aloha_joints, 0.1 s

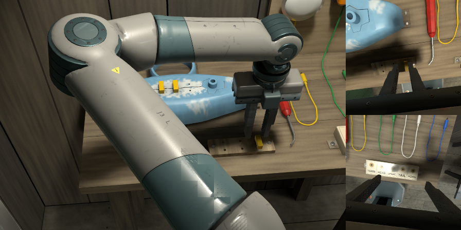R joints 103 44 -85 122 -74 97 -100, 486 -192 152, 0 0 -100, 0 -100 0, 128. L joints 106 39 -106 122 97 -79 81, 503 165 53, 0 1 -100, 0 -100 -1, 28. Torso joints 591. Camera -53 378 770, 65 -3 -76, -7 -100 -2
[1.854, 0.681, -1.853, 2.129, 1.699, -1.376, 1.408, 0.22, 1.802, 0.769, -1.483, 2.137, -1.297, 1.690, -1.750, 1.00, 0.591]

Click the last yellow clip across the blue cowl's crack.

[1.844, 0.668, -1.852, 2.144, 1.692, -1.365, 1.437, 0.22, 1.802, 0.769, -1.483, 2.137, -1.297, 1.689, -1.749, 1.00, 0.591]
